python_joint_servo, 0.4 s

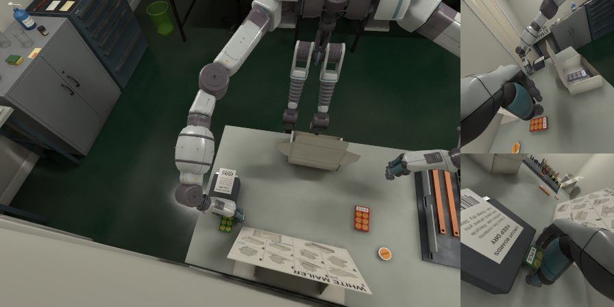R joints 103 28 -110 34 -32 69 76, 899 -296 21, 8 3 -100, -3 100 3, 80, tips 21 8 153, 30 108 155, 6 108 155. L joints 75 65 -48 101 114 -66 -53, 668 294 219, 5 -20 -98, -23 95 -21, 8, tips 21 -44 154, 30 -73 155, 6 -72 154. Torso joints 483. Base. Camera 1125 -102 1094, -43 -21 -88, -24 96 -12
right.servo_j([1.799, 0.497, -1.919, 0.589, -0.566, 1.211, 1.318])
right.gripper.move(0.080)
right.move_thumb(0.021, 0.008, 0.153)
right.move_index(0.030, 0.108, 0.155)
right.move_middle(0.006, 0.108, 0.155)
left.servo_j([1.307, 1.138, -0.846, 1.756, 1.991, -1.159, -0.923])
left.gripper.move(0.008)
left.move_thumb(0.021, -0.044, 0.154)
left.move_index(0.030, -0.073, 0.155)
left.move_middle(0.006, -0.072, 0.154)
torso.move(0.483)
base.move(0.000, 0.000, 0.000)

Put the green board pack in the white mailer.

right.servo_j([1.798, 0.496, -1.919, 0.587, -0.565, 1.210, 1.318])
right.gripper.move(0.073)
right.move_thumb(0.021, 0.012, 0.153)
right.move_index(0.030, 0.104, 0.155)
right.move_middle(0.006, 0.104, 0.155)
left.move_middle(0.006, -0.072, 0.155)
